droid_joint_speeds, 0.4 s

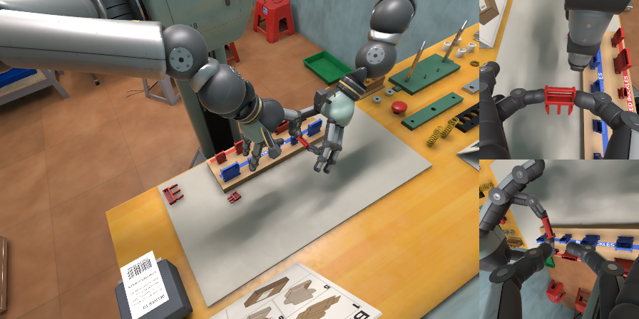R joints 116 35 -114 109 -42 25 -87, 518 -11 182, 0 54 -84, -17 -83 -53, 17, tips 0 -18 145, 23 103 129, 0 17 147, -23 102 129. L joints 93 47 -97 106 -41 22 158, 535 29 138, 1 -73 -68, -100 0 -1, 29, tips 0 25 129, 23 -78 145, 0 -22 130, -23 -78 145. Torso joints 661. Base. Camera 841 -244 646, -56 20 -80, 48 87 -12

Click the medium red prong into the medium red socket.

[-0.06, 0.05, -0.07, -0.05, 0.14, 0.00, -0.41, 0.86, 0.000, 0.000, 0.000, 0.000, 0.000, 0.000, 0.000, 0.000, 0.000, 0.000, 0.000, 0.000, -0.20, -0.01, 0.06, 0.00, 0.25, -0.02, -0.01, 0.89, 0.000, 0.003, 0.000, 0.000, 0.000, 0.000, 0.000, -0.003, 0.000, 0.000, 0.000, 0.000, 0.002, 0.000, 0.000, 0.000]
